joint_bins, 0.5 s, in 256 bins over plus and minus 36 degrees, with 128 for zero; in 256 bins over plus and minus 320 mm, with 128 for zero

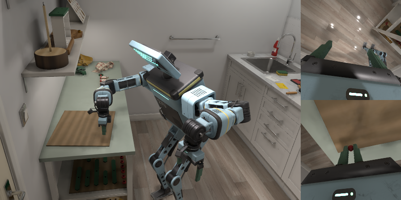R joints 109 17 -77 85 80 -100 98, 543 -59 65, 1 -1 -100, -53 -85 0, 16. L joints 17 114 12 85 114 -92 0, 428 580 214, 0 0 -100, 0 -100 0, 110. Torso joints 396. Base. Camera 1034 1158 977, -50 -73 -47, -84 55 4

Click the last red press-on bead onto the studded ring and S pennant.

114 204 144 196 137 121 209 1 129 128 128 128 128 127 128 255 128 128 128 128
